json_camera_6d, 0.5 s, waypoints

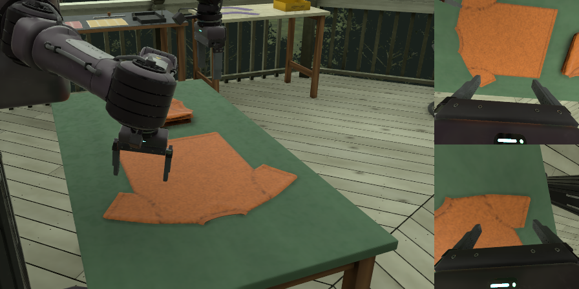R -187 69 1114, -15 84 52, -99 -13 -7, 110. L -22 -210 1254, 0 90 44, -37 -41 83, 110. Base. Camera 664, 0 -90 -43
{"right": {"position": [-0.187, 0.069, 1.114], "rotation": [-0.005, 0.527, -0.850, -0.989, -0.127, -0.073], "gripper": 0.110}, "left": {"position": [-0.022, -0.210, 1.254], "rotation": [-0.928, 0.158, -0.337, -0.373, -0.406, 0.835], "gripper": 0.110}, "base": [0.000, 0.000, 0.000]}

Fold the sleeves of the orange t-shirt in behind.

{"right": {"position": [-0.203, 0.068, 1.110], "rotation": [0.316, 0.440, -0.841, -0.948, 0.108, -0.300], "gripper": 0.110}, "left": {"position": [-0.022, -0.210, 1.254], "rotation": [-0.928, 0.159, -0.337, -0.373, -0.404, 0.835], "gripper": 0.110}, "base": [0.000, 0.000, 0.000]}
